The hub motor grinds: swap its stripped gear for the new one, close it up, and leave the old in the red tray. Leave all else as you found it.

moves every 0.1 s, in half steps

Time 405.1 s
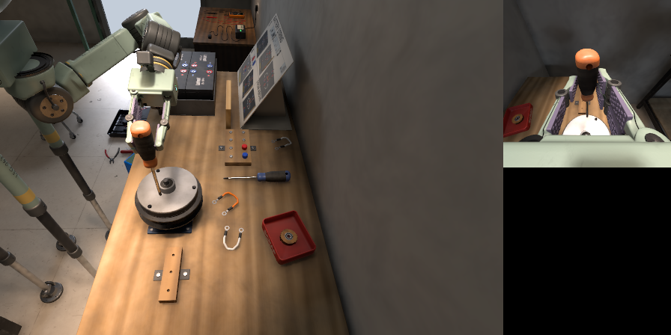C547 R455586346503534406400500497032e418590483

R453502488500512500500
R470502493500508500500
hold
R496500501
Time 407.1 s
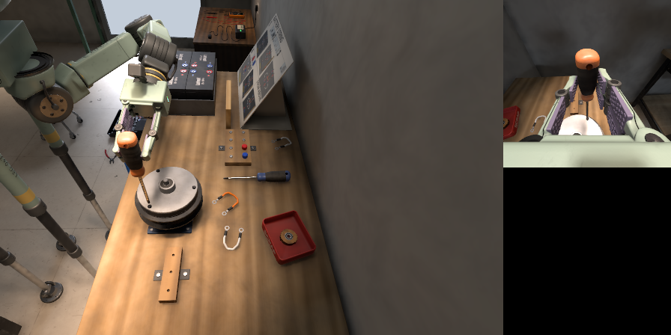C547 R450591344498532405400499502032e419594484

R498510500
R498510500
R500510500
R502510500
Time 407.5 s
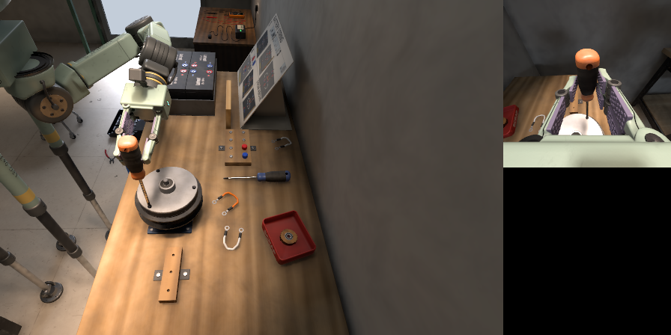C547 R450594344498533405400499502032e419595484

R500510500
R500510500
R500500500
hold
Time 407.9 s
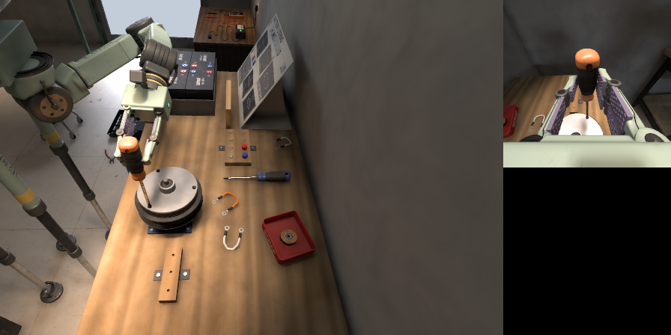C547 R450594345498532405400499502032e419596484

hold
hold
hold
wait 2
Re492484501
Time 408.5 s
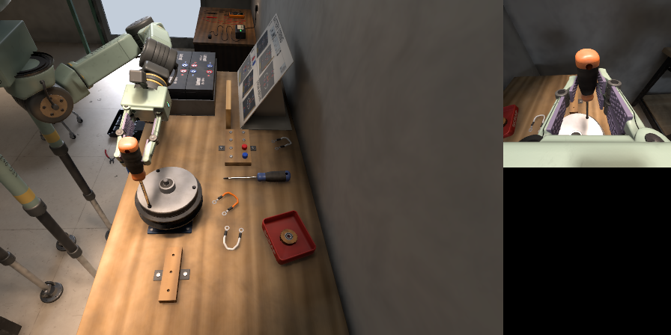C547 R450594344498532405400499502032e419596484

Re482464503
Re478456502
Re478454500
hold
